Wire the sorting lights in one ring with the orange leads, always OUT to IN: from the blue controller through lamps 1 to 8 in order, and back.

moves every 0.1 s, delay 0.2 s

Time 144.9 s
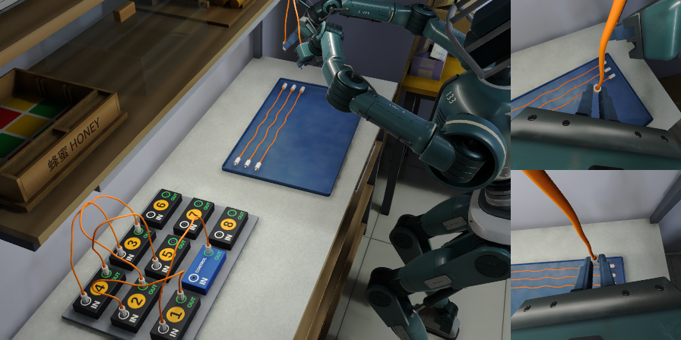C541 R518721666437576513520500598013e628694662 L531721639470577557588500547013e552680533

B501509504
B501512505
B501515506
B501518507
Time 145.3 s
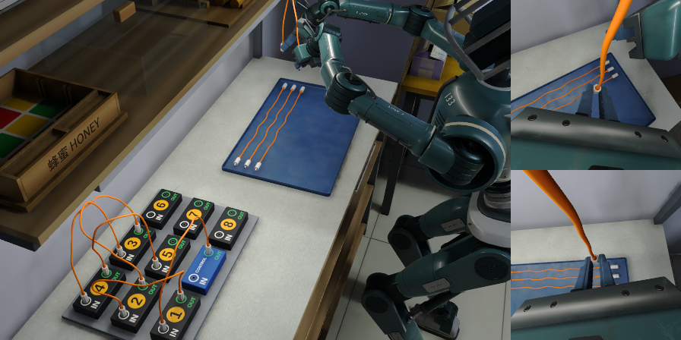C541 R516721664437576513520500598013e626694660 L529721636469577556588500548013e551680530

B502520508
B502522510
B502525511
B502528512
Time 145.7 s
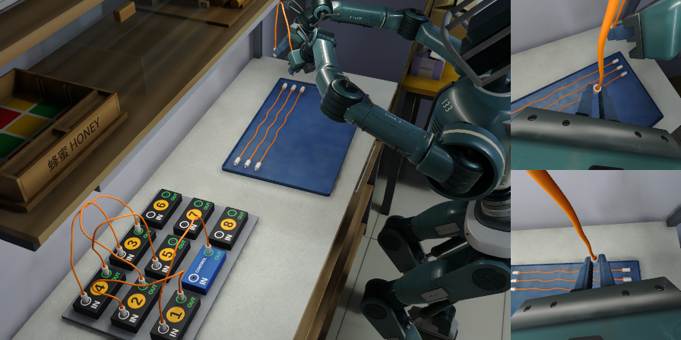C541 R509721653436576511517500598013e619694653 L523721626468577556587500550013e547680522

B502530512
B503532513
B503533514
B503535515
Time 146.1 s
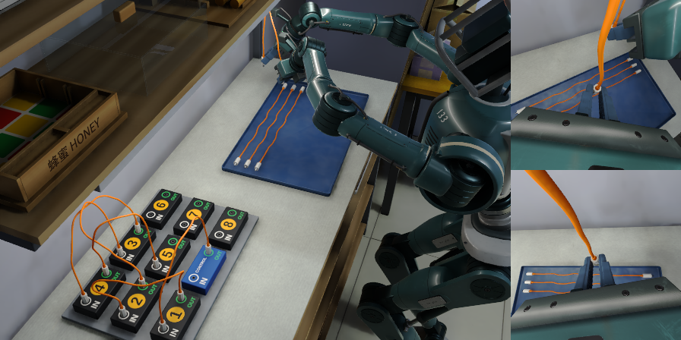C541 R499721638436576509514500599013e610694642 L513721611466577554585500553013e542680508

B503536516
B503538516
B503539517
B503540517
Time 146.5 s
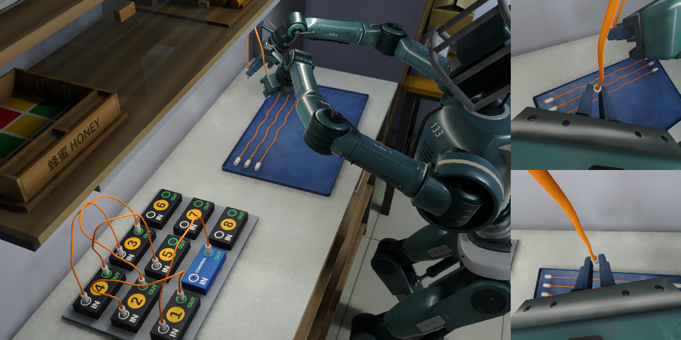C541 R486721618436576506509500600013e597694627 L502721591464577553582500557013e536680491

L500500500 B503540517
B503540517
B503540517
B503540517
